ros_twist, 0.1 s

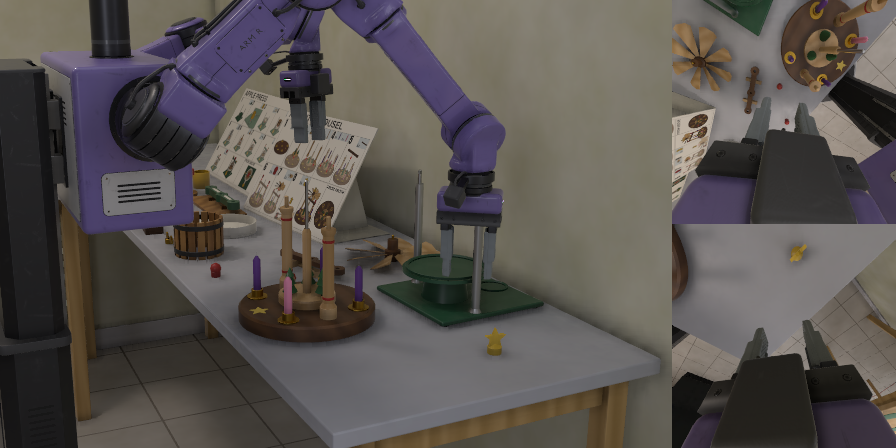R 499 -360 172, 0 0 -100, 79 -62 0, 52. L 430 84 316, 3 -9 -100, -92 -39 0, 36. Base. Camera -245 -1464 591, 41 87 -26, 90 -43 0

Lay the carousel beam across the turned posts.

right_twist: {linear: {x: 0.000, y: 0.000, z: 0.000}, angular: {x: 0.00, y: 0.00, z: 0.00}}
right_gripper: {position: 0.052}
left_twist: {linear: {x: 0.129, y: 0.176, z: -0.087}, angular: {x: 0.09, y: 0.02, z: -0.12}}
left_gripper: {position: 0.036}
cmd_vel: {linear: {x: 0.000, y: 0.000}, angular: {z: 0.00}}
